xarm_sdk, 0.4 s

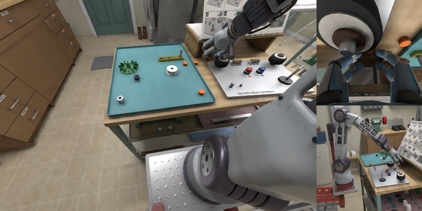R 797 -163 38, 59 0 -81, -1 100 0, 33, tips 18 -25 146, 18 24 146, -18 24 146, -18 -24 146. Base. Camera 318 179 317, 57 -9 -81, -16 -99 0
arm.set_servo_cartesian([797.0, -162.9, 38.3, -179.8, 35.9, -179.5])
arm.set_gripper_position(219)
arm.move_thumb(18.4, -24.7, 146.3)
arm.move_index(18.4, 23.8, 146.2)
arm.move_middle(-18.4, 23.9, 146.2)
arm.move_ring(-18.4, -24.3, 146.0)
base.move(0.0, 0.0, 0.0)

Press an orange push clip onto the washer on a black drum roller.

arm.set_servo_cartesian([804.3, -163.0, 27.3, -179.8, 35.9, -179.9])
arm.move_thumb(18.4, -24.2, 146.1)
arm.move_index(18.4, 24.4, 146.2)
arm.move_middle(-18.4, 24.5, 146.2)
arm.move_ring(-18.4, -24.7, 146.1)
